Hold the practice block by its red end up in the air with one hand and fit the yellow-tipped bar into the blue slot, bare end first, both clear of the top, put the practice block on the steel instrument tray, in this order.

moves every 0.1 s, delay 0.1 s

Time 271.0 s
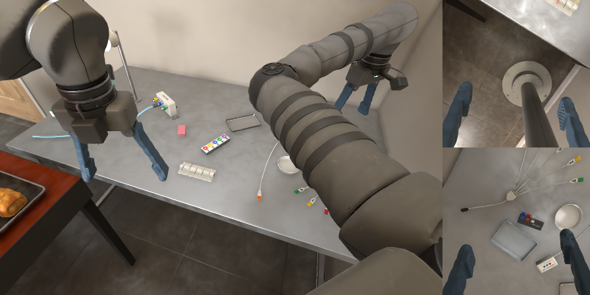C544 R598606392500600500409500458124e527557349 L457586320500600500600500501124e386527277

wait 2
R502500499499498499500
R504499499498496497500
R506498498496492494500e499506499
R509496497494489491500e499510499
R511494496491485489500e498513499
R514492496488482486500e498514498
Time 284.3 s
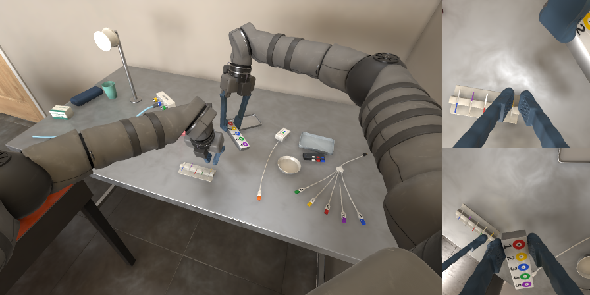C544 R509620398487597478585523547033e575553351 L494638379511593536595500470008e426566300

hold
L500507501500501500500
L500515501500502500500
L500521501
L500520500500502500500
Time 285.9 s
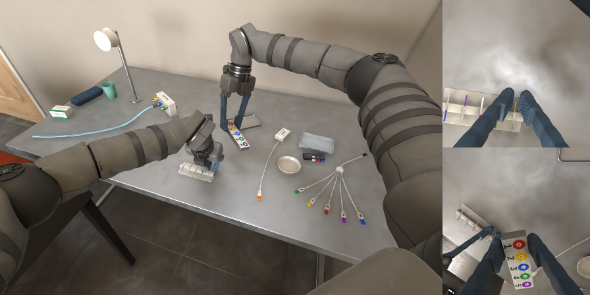C544 R509620398487597478585523547033e575553351 L494648379512593535595500468008e427572300

hold
L500501500
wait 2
L500500500500500500503
L500500500500500500503
L500500500500500500503
L500500500500500500503
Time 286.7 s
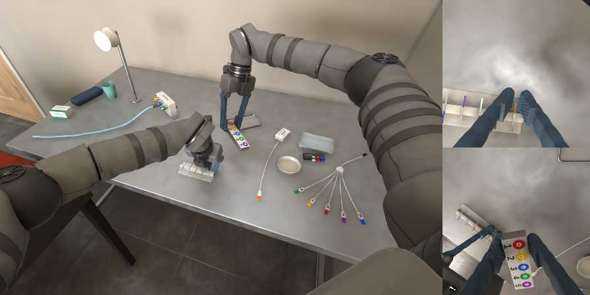C544 R509620398487597478585523547033e575553351 L494649379513593535595499468008e427572299

L500500500500500500496
hold
hold
hold
hold
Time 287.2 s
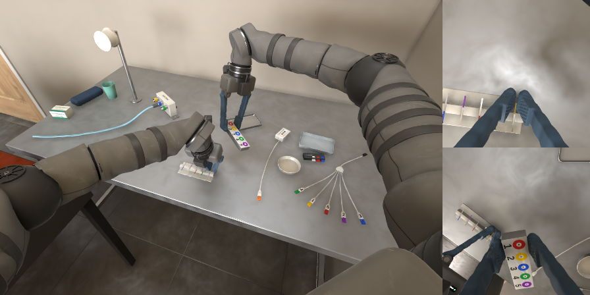C544 R509620398487597478585523547033e575553351 L494649379513593535595499468003e427572299

hold
hold
hold
L500500500500500500495
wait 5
L500496500
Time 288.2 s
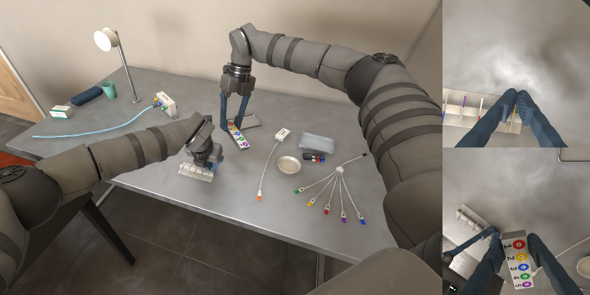C544 R509620398487597478585523547033e575553351 L494649379513593535595499468000e427572299

L500492500
L500486500
L500484500
L500487500
hold
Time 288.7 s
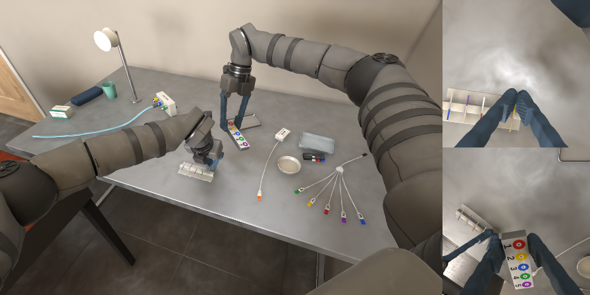C544 R509620398486597478585523547033e575553351 L494644379513593535595499468000e426570300

hold
L500499500
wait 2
L500507500498498501500
L500513500496496502500
L501517500495495503500
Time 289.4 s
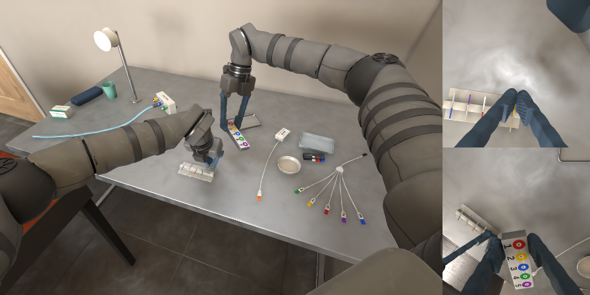C544 R509620398487597478585523547033e575553351 L494643379513593535595499468000e426569300

L501515500495496502500
L501511500
L500507500
hold
hold
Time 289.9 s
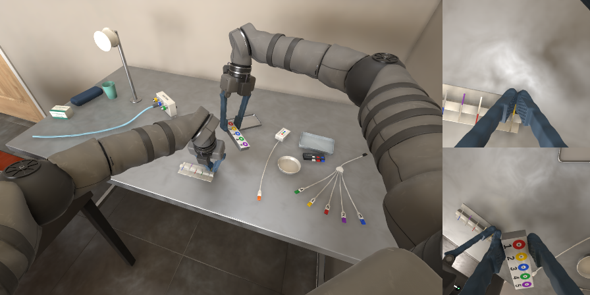C544 R509620398487597478585523547033e575553351 L494649379508595530596500473000e432571301

hold
hold
L499500501
hold
hold
hold
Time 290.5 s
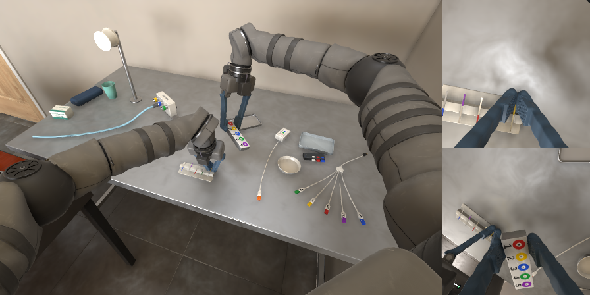C544 R509620398487597478585523547033e575553351 L494650379508595530596500473000e432571301

L500500500500500500510
L500500500500500500503
hold
hold
hold
hold
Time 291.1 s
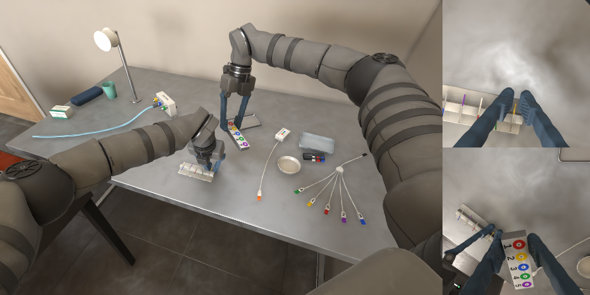C544 R509620398487597478585523547033e575553351 L494650380508595530596500473008e432571301

hold
L500499500502501500500
L500498500504502499500e489505497
L500497499506503499500
L501497499505503498500
hold
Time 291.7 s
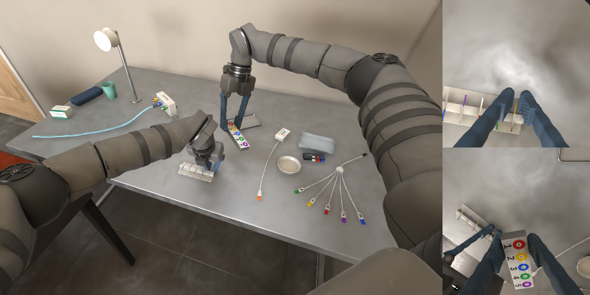C544 R509620398486597478585523547033e575553351 L494649379510594534596500471008e430572300

hold
hold
L500500500500501500503
L500500500500500500503
L500500500500500500503
L500500500500500500496
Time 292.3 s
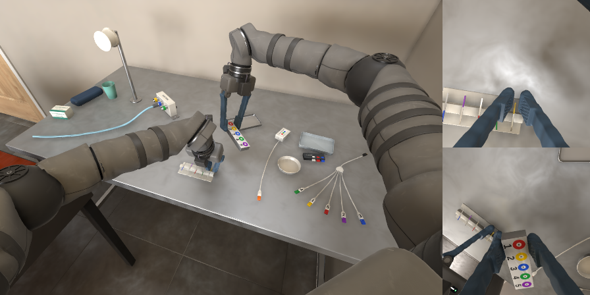C544 R509620398487597478585523547033e575553351 L494649379511593535595500469008e428573300

hold
hold
hold
hold
L500497500
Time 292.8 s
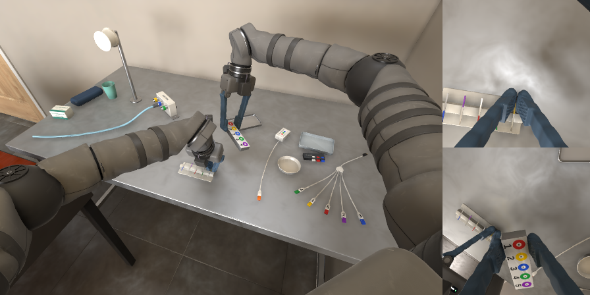C544 R509620398487597478585523547033e575553351 L494649379511593535595500469001e428573300

L500492500
L500486500
L500483500
L500487500
hold
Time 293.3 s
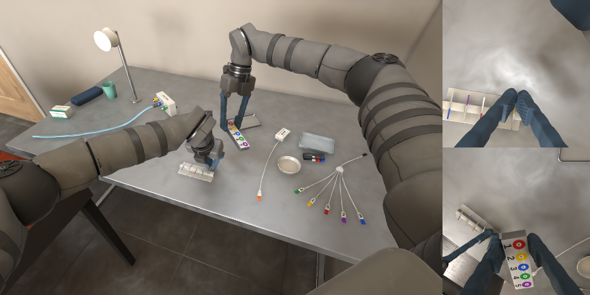C544 R509620398486597478585523547033e575553351 L494644379511593535595500469001e427570300

hold
hold
L496491496502501499500
L493481492504502497500
L491468489509506493500e457485490
R499499499 L494461488513509489500e446487484
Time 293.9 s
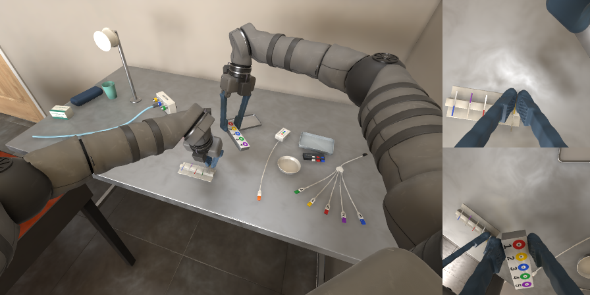C544 R509620398486597478585523547033e575553351 L493641378513592537595500468001e423568300

R498499496499501500500 L497457488518512486500e440492478
R495500491497502501500 L500455489521514484500e441498474
R490500484492506502500 L503455490523515483500e446507471
R487501478486510503500 L506456491524515482500e453518469
R483500473480515504500 L508458492524514483500
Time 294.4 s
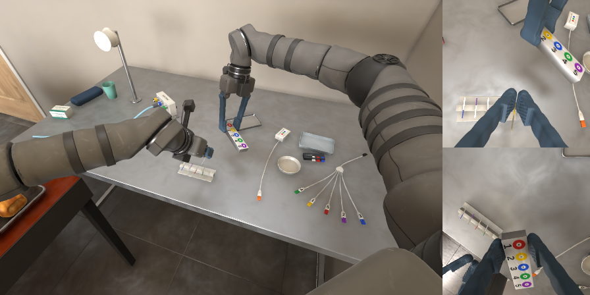C544 R508620395485596475586525544033e575554351 L492623374536575555588493452001e400565291

R482500471475518504500 L509458494525513483500
R482500469472519504500 L511459495524511485500
R482499469471519503500 L514461497523510485500
R482500470473516501500 L522468501522508487500
R484500473477513500500 L527478506520507488500e514547492
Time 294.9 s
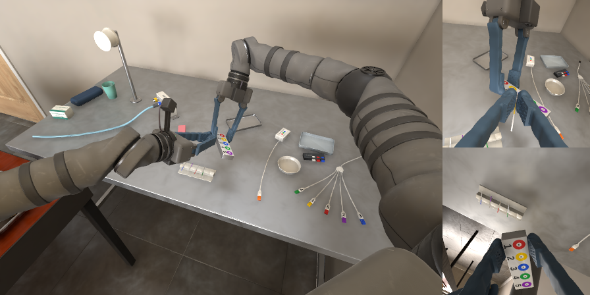C544 R500620383471581450591539510033e573560352 L496605371561543567576494435001e388576280

R488500480484508500500 L526493509514505492500e520542497
R493499488491504500500 L519505510e519531500
L510509507e512517501
Le506509500
R500500499
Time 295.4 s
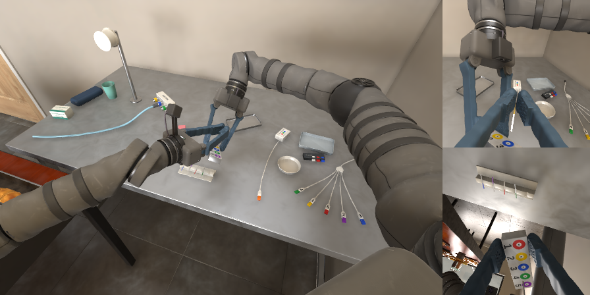C544 R496620375464568437591539490033e571565351 L505602374569523568570499429001e394590278

hold
hold
hold
L498503498
L497506497
L496508496
